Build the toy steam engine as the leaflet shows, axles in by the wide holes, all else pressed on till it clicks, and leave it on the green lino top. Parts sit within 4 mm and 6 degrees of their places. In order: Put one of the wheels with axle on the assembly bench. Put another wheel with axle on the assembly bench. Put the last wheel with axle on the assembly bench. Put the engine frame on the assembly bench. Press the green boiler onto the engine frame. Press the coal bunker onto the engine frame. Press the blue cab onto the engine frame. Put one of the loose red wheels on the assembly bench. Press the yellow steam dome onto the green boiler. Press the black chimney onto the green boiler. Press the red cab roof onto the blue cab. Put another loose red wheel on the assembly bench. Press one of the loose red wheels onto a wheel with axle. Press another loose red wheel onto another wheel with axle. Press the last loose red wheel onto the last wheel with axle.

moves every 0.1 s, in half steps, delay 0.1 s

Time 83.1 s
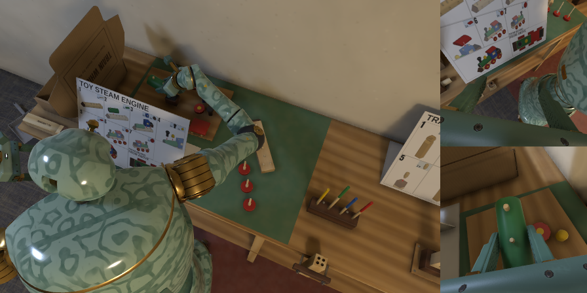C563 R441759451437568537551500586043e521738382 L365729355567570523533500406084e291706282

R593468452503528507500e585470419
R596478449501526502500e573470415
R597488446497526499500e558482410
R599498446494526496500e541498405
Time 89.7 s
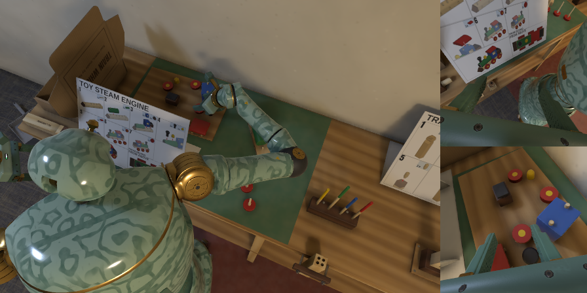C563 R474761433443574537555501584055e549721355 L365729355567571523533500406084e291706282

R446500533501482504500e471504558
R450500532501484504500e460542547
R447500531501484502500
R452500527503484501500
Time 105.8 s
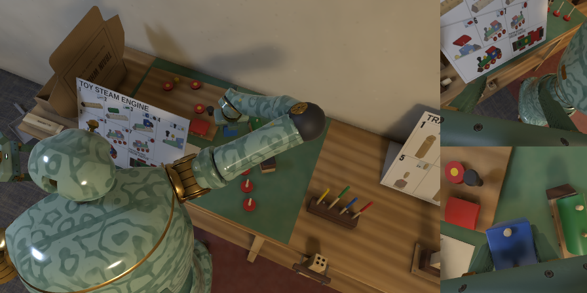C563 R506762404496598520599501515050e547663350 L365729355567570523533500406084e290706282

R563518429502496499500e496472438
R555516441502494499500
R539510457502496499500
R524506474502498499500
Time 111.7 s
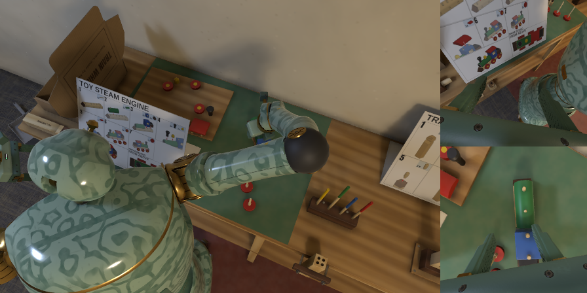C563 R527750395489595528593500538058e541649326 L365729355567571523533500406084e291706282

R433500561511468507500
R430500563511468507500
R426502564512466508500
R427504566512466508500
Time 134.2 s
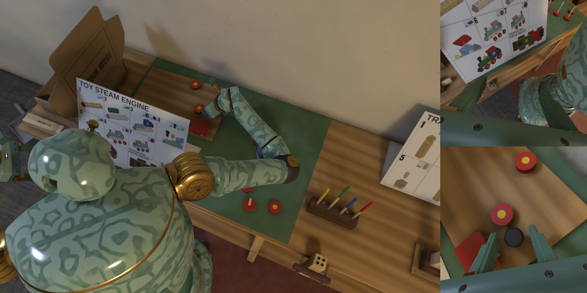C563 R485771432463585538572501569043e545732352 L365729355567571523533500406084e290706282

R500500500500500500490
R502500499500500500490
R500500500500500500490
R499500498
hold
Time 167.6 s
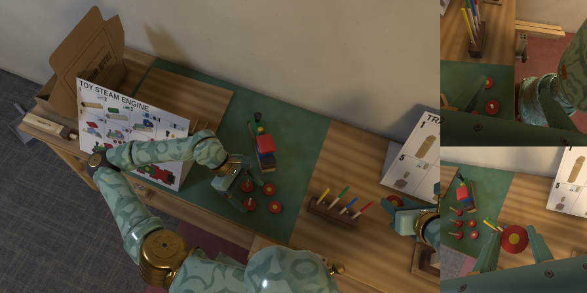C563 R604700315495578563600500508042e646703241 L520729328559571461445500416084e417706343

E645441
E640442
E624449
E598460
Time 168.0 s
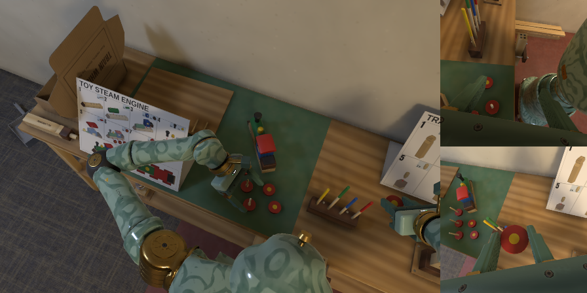C563 R604700315495578563600500508042e646703241 L520729328559571461445500416084e417706343

E563475
hold
hold
hold
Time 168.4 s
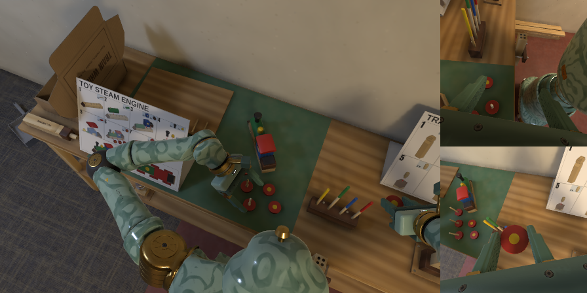C563 R604700315495578563600500508042e646703241 L520729328559571461445500416084e417706343

hold
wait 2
L503504512499496506500
L509510527500492514500
L518516550501486524500
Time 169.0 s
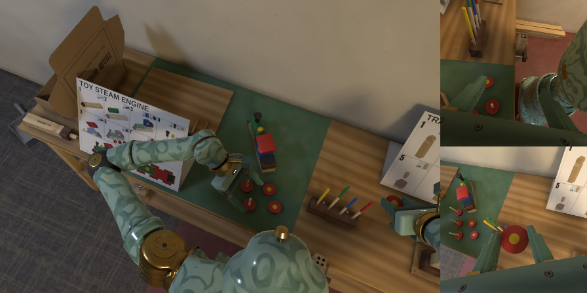C563 R604700315495578563600500508042e646703241 L520730329558571461446498416084e418706343

L524520570502480532500
L530524581505478538500
L531524587507478541500
L529518591509476543500
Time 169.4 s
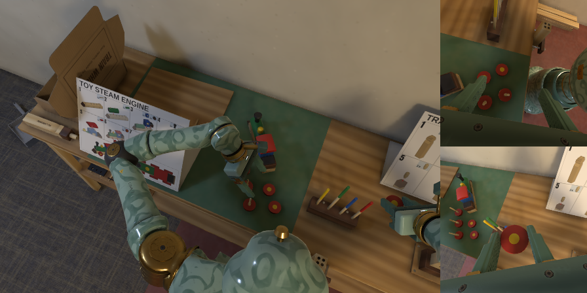C563 R604700315495578562600500508042e646703241 L526734343545584469459488410084e430706351

L527516589511476545500
L526514585511478545500
L526510582511478545500
L523508576511478545500
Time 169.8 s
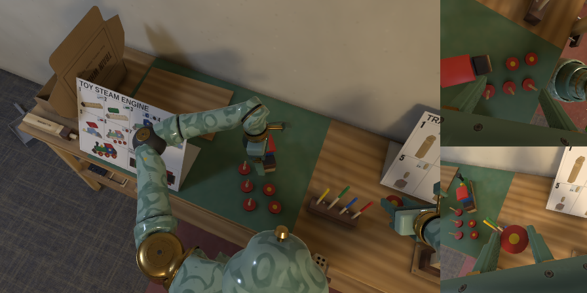C563 R604700315495578562600500508042e646703241 L531738360522595479477484404084e451698358

L518508570511478543500
L518512566513478543500
L517516560513476543500
L516520550512476537500
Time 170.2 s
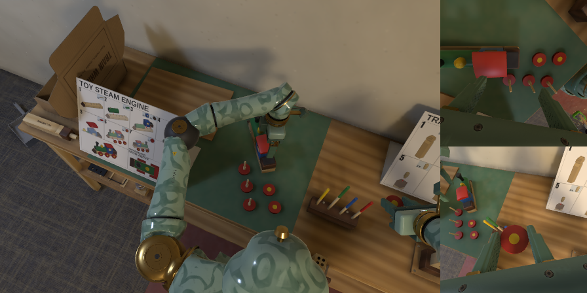C563 R604700315495578562600500508042e646703241 L536741378489599488501488401084e475688358

L513524539512478529500
L507524525510484519500
L504516514507490511500
L501508506
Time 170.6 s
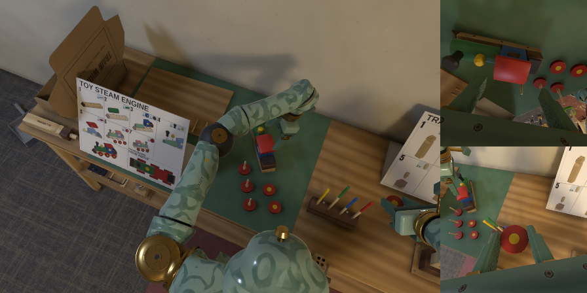C563 R605700315495578562600500508042e646703241 L539745387469595491519498402084e495688352

hold
hold
hold
hold
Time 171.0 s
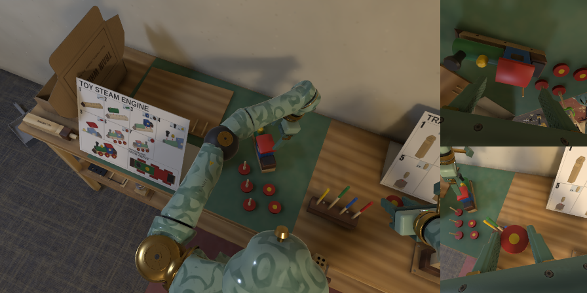C563 R604700315495578563600500508042e646703241 L539746388467594492521500402084e497689351

Le500512502
Le498520504
L498500500e498520504
Le500518502
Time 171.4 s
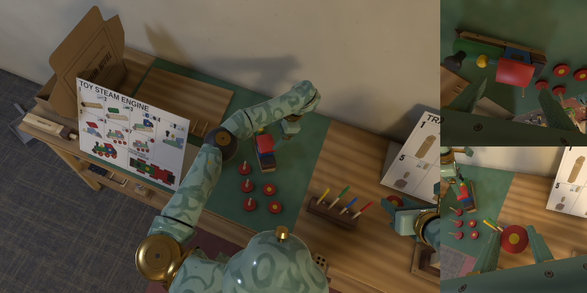C563 R604700315495578563600500508042e646703241 L539746388467594492521500402084e497691352

hold
hold
hold
L498502500500500502500
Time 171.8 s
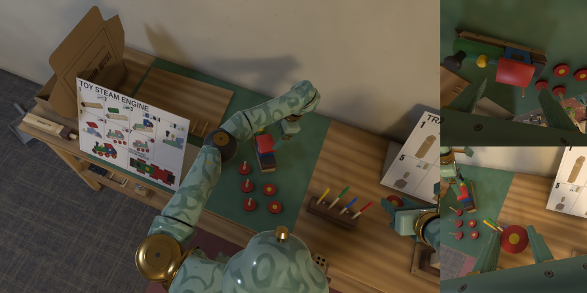C563 R604700315495578563600500508042e646703241 L539747388467594492521500402084e497694352

L494516499
L489536495500500502500
L483552496500502504500e485520506
L481560496500502504500e487522506
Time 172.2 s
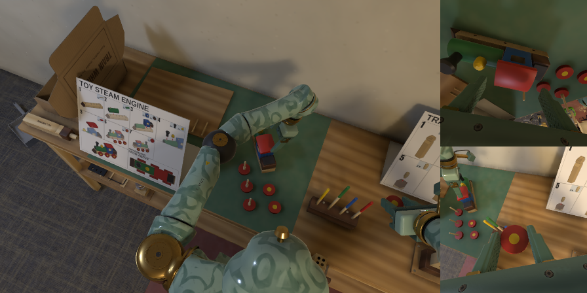C563 R604700315495578563600500508042e646703241 L538751387466594492521500402084e496696352

L485550496
L489534495
L494516499
hold
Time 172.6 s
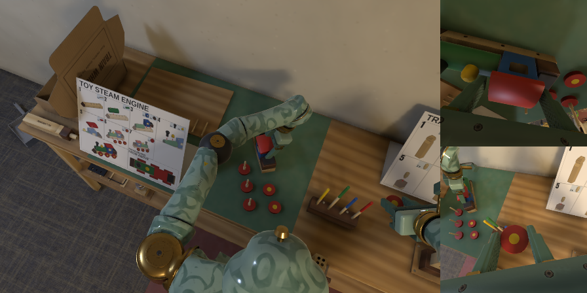C563 R604700315495578563600500508042e646703241 L535762387464593493520500402084e493701353

hold
L500498498500500500460
L500498498500500500460
L500498498500500500460
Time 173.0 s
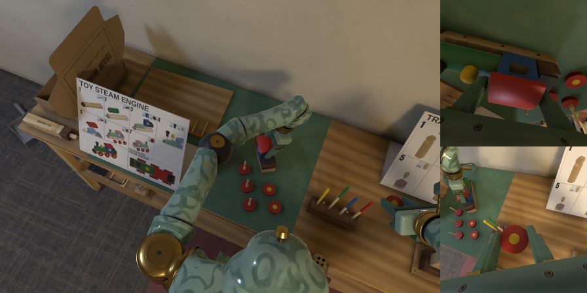C563 R604700315495578563600500508042e646703241 L535762387464593493520500402067e493701353

L500498500500500500490
L500498500500500500490
L500498500500500500490
hold
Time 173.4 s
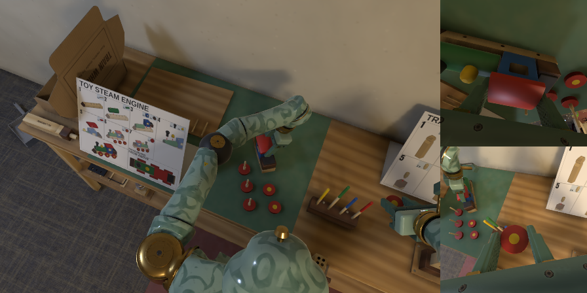C563 R604700315495578562600500508042e646703241 L535762387464593493520500402067e493701353

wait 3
L501478494
L504456485502500498500
L512438462503500492500
L520430435503500488500
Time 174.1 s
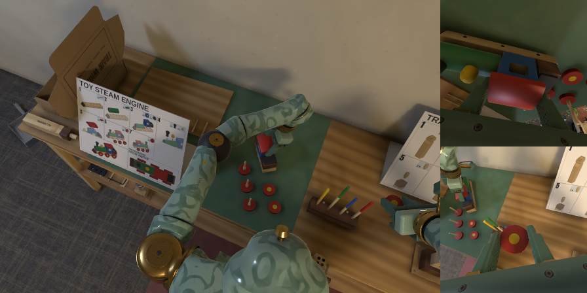C563 R605700315495578562600500508042e646703241 L535758386464593493520501402067e492698354

L525426422504500483500
L527424420504500481500
L527424420504500479500
L527422420503500477500e482488504
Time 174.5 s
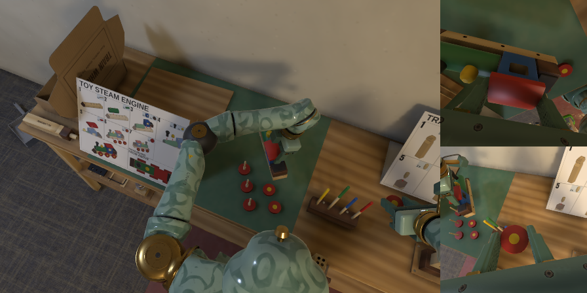C563 R605700315495578563600501508042e646703241 L541743370476597496520501402067e482692357

L527420424503502475500
L528418428505504473500
L526418434505504471500
L524420447506504467500
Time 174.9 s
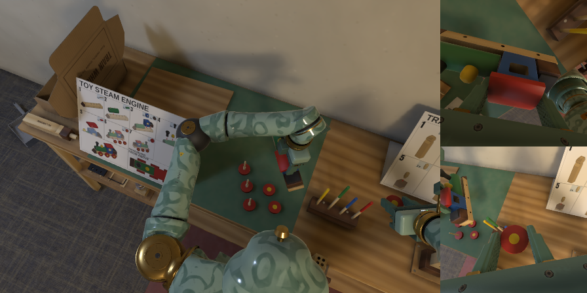C563 R605700315495578562600500508042e646703241 L546729356492600499519501402067e479689357

L519430470506506463500
L513442492506508463500
L505460505504508465500
R496500500 L497474512504508465500e461546507
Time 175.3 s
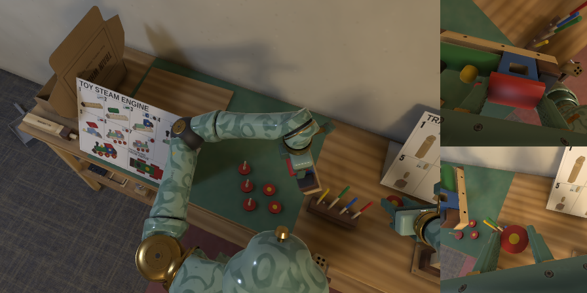C563 R604700315495578563600500508042e646703241 L551712347520598504514501401067e475689358

R479502509500494500500 L490490515506508463500
R458506517500488500500 L484504514506508463500
R435510530500482500500 L476520515504508465500
R418516538500474500500 L470532516502508466500
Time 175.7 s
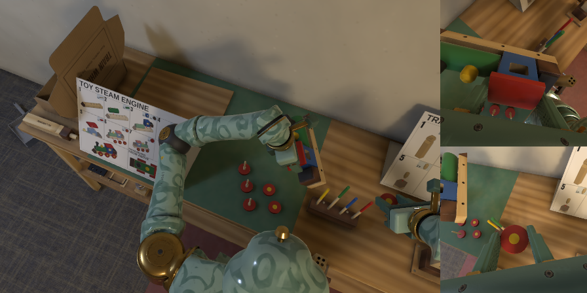C563 R600701317492578562599501512042e645703245 L549710350547588504508501400067e464701359

R408520543500470500500 L463548514502508466500
R405524546502470500500 L455560511502508466500
R405530548502470500500e456528572 L442566503502504466500
R411536547502468500500e454534566 L433568496500502468500
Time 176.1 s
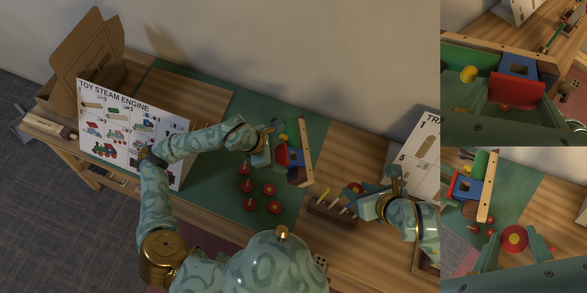C563 R581706327480578559595500532042e638706260 L542720353569573501501500400067e444722352

R420542542500472500500e458536551 L432566490501498474500
R430548539500476502500 L436562486501496476500
R438554538502478502500 L437556481501496478500
R444558537502480500500 L437554479502494480500
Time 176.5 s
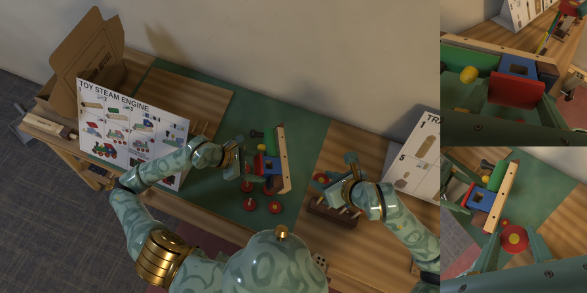C563 R563715337467578553586501552042e628713272 L527735352583555502502500400067e419736331

R446562539500482500500 L437554479502494482500
R444570541500482500500 L435554480500492484500
R446574541502482500500 L437548479500492486500
R452572538502484500500 L452538484501494490500
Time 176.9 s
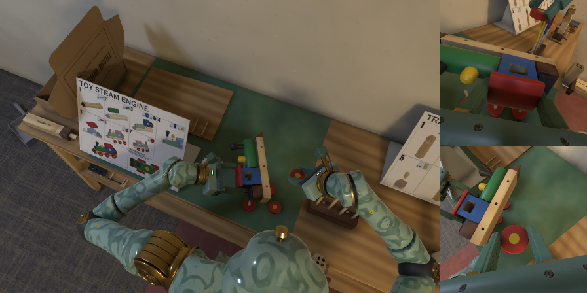C563 R551729346460578547577501564042e620721278 L513747347590542507508500400067e403739306

R460564533502488500500e459540511 L471524489501496492500
R471548524502492502500 L487510495
R484528514500494502500 L498502498500498498500
R495512505
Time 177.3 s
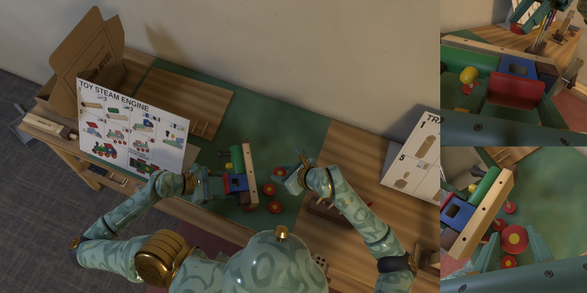C563 R541743353455578544570501572042e611729281 L505753345592537510511500401067e401741292

hold
hold
R502498500 L500496500502500498500
hold
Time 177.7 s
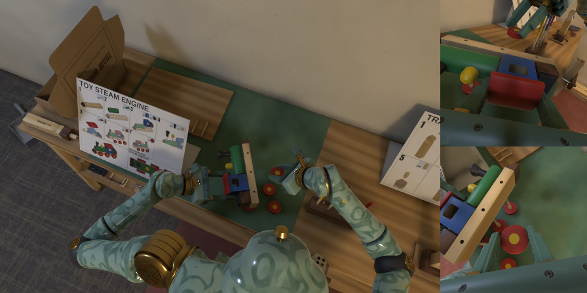C563 R540745354454578543569501572042e610730281 L505753345592537511512500401067e401741292

hold
L500498498
hold
L498502498501500494500
L496508498501502488500
L496510498501502488500
